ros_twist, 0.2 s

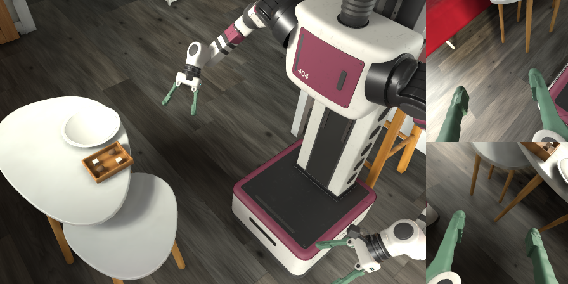R 238 -453 471, 68 32 -66, 48 -87 8, 100. L 284 269 471, 65 -43 -63, -58 -81 -5, 100. Camera 758 378 1392, -42 -51 -75, -78 63 1

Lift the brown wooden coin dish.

right_twist: {linear: {x: 0.001, y: 0.001, z: -0.088}, angular: {x: 0.00, y: 0.00, z: 0.00}}
right_gripper: {position: 0.100}
left_twist: {linear: {x: 0.002, y: -0.001, z: -0.087}, angular: {x: 0.00, y: 0.00, z: 0.00}}
left_gripper: {position: 0.100}
